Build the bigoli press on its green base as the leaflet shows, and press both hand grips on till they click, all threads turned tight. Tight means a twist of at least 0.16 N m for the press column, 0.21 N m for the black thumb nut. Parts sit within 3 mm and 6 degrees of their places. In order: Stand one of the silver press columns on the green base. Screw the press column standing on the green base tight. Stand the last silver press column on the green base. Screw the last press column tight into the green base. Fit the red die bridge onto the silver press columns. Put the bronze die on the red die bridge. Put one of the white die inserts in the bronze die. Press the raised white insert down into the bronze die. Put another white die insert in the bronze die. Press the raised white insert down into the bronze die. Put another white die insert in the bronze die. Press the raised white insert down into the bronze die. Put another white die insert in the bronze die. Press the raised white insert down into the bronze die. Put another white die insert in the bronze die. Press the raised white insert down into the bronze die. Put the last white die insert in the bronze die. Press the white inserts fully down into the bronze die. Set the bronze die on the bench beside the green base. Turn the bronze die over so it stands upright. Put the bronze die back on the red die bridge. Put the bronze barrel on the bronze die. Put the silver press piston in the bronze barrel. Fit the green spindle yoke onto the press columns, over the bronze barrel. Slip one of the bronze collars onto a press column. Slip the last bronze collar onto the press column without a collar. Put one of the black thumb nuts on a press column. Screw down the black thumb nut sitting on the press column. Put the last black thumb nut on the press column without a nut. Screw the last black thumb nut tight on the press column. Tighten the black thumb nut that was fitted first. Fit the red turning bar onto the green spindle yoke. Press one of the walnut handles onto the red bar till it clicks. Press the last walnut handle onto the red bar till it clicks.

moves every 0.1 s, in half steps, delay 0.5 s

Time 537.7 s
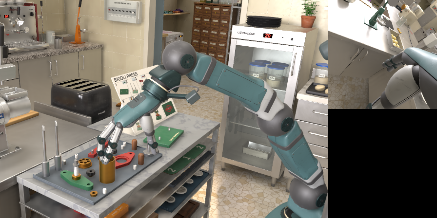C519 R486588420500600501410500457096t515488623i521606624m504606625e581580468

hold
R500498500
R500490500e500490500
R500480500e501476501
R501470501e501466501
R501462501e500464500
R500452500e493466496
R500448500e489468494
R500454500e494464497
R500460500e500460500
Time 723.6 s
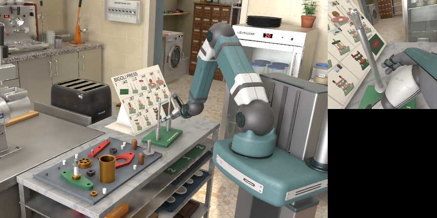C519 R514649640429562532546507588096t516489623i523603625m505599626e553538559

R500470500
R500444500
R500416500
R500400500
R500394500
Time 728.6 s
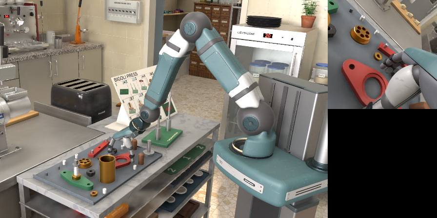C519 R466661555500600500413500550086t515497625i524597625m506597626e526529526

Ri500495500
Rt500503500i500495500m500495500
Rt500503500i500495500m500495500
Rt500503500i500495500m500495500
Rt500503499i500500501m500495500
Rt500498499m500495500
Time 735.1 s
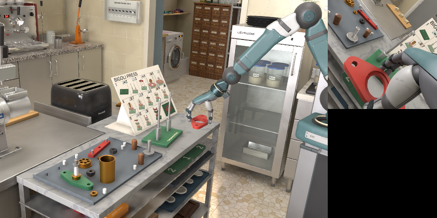C519 R546632597500600500404500527070t515504625i524589626m507589625e634516577

E577470
E571472
E547481
hold
hold
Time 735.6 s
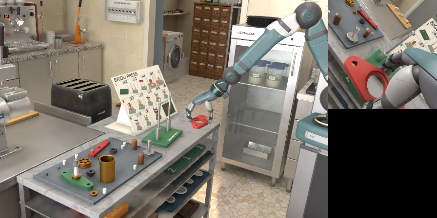C519 R546632597500600500404500527070t516504625i524589626m507589625e634516577

hold
hold
hold
hold
R500482500
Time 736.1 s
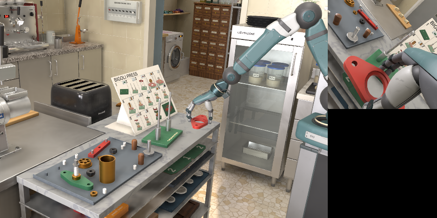C519 R546632597500600500404500527070t516504625i524589626m507589625e634516577

R496468502
R483464514500502500500t500516499i499492500
R464466527500504500500
R445462539500504500500
R434454548500506500500
R430448552500506500500
R430448552500504502500
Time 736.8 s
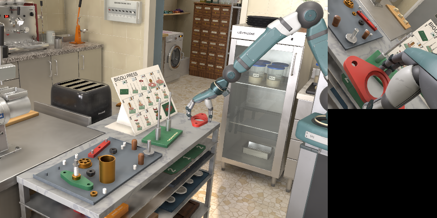C519 R546629597500600500404500527070t516504625i524589626m507589625e636515576

R428450553500504502500
R430450552500504502500
R434452550500504502500
R438456546500504502500
R451474537
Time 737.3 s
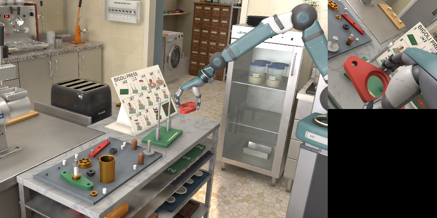C519 R531619608501600500405501531070t516504624i524589626m507588625e630519580

R468494525
R483510514
R494518505500500502500
R500514500
R502502500
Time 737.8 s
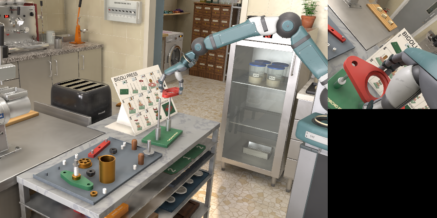C519 R512607621501600500406501535070t516504624i524589626m507588625e620528586

R502496500
R502496500500500500500
hold
R502502500
R504506498
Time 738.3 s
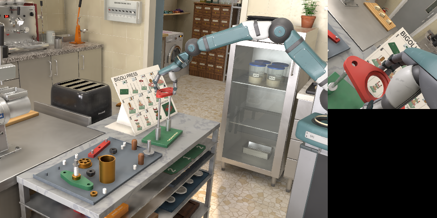C519 R508610625500600500406500535070t516504624i524589626m507588625e615532588

R502508498
R500506500
R502508500
R502510500
hold
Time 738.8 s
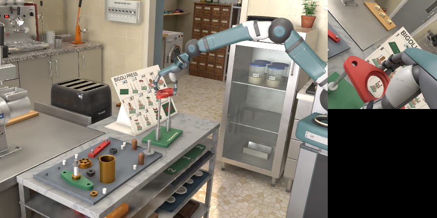C519 R508611625500600500406500535070t516504624i524589626m507588625e615532588

hold
hold
hold
Rt499516500
hold
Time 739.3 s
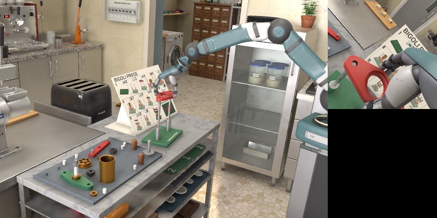C519 R508614625500600500406500535070t516504624i524589626m507588625e615533588

hold
hold
R502514498
R502534498
R502548500
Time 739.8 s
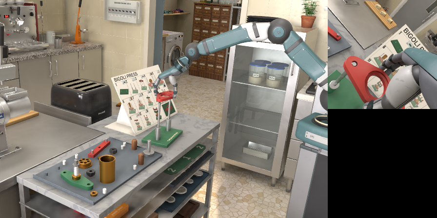C519 R508614625500600500406500535070t515504624i524589626m507588625e615533588

R502556500
R502558498
R500560498
R500560500
R502558500
R502552500
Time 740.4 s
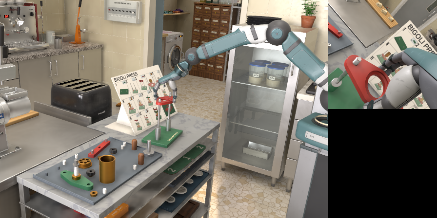C519 R508621625500600500407500536070t515504625i524589626m507589625e613535589

R502544498
R502530498
R500516500
R500504500
hold
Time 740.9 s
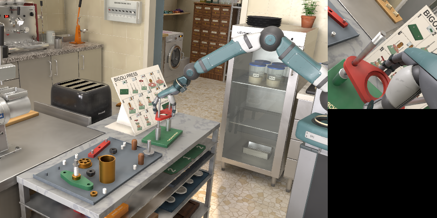C519 R508638625500600500407500536070t515504625i524589626m507588625e608541591

hold
hold
R502502498t501512500i499493500m500494499
Rt500504500i500498500m500498500
Rt500499500i500501500m500501500
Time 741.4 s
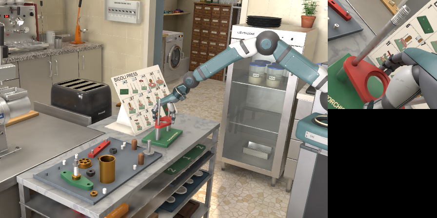C519 R508646625500600500407500536069t515504625i524589626m507589625e606545592

Rt500497500i500503500m500503500
Rt500495500i500505500m500505500
Rt500492500i500509500m500509500
R500498500t500494500i500506500m500507500
Rm500504500
Rt501500500
hold
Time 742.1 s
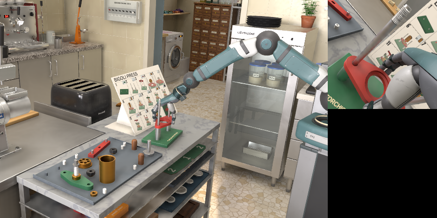C519 R508646625500600500407500535073t515502624i524591626m507591625e606545592

hold
R500482500
R500458500
R500430500
R500410500
R500396500
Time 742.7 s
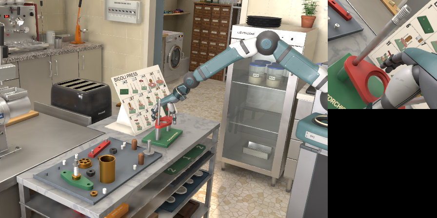C519 R508646625500600500406500535088t515495624i524598626m507599625e606545592

R502394498
R501396490500498500500
R500404478500496500500
R504434455500494498500
R506466431500490498500
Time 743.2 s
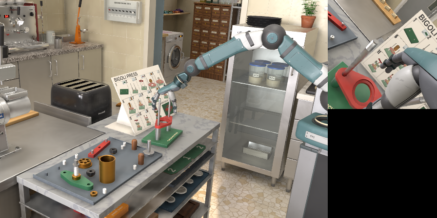C519 R508629625500600500406500535088t515495624i524598626m507599625e610539590

R506500411500486500500
R507526401500484500500
R507540399500484500500
R507542397500484500500
R507542397500484500500
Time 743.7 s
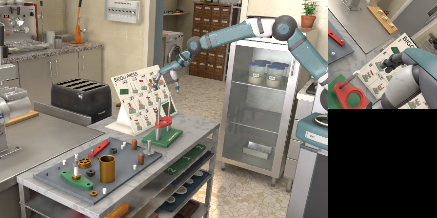C519 R509606618500600500405500532088t515495624i524598626m507599625e617530586

R507540397500484500500
R507540397500484500500
R509540395500482500500
R509542395500482500500
R509542397498484500500
